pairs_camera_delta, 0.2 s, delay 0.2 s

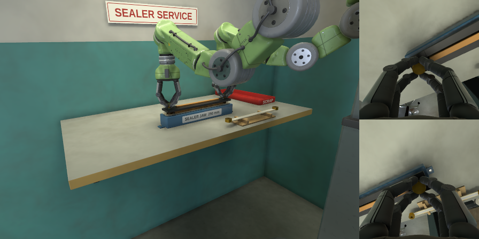R 201 -117 948, 4 95 31, 99 -7 10, 2, tips 19 -9 146, 18 9 147, -18 8 146, -18 -8 147. L -40 -64 816, 4 95 31, 100 -3 -2, 0, tips 19 6 147, 18 -8 146, -18 -9 147, -18 8 146. Base. Camera 288, -4 -95 -32

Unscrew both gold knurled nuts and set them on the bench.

R: position x=+0 y=-5 z=-2 rotation rx=+0.0 ry=+0.5 rz=+0.2 grip=+6 thumb thumb_x=+0 thumb_y=-4 thumb_z=-1 index index_x=+0 index_y=+3 index_z=+0 middle middle_x=+0 middle_y=+3 middle_z=+0 ring ring_x=+0 ring_y=-3 ring_z=-1 | L: position x=+0 y=-5 z=-1 rotation rx=+0.3 ry=+0.5 rz=+0.3 grip=+21 thumb thumb_x=-1 thumb_y=+13 thumb_z=-1 index index_x=+0 index_y=-10 index_z=+0 middle middle_x=+0 middle_y=-10 middle_z=+0 ring ring_x=+0 ring_y=+11 ring_z=+0 | base forward=+0 left=+0 turn_left=+0.0
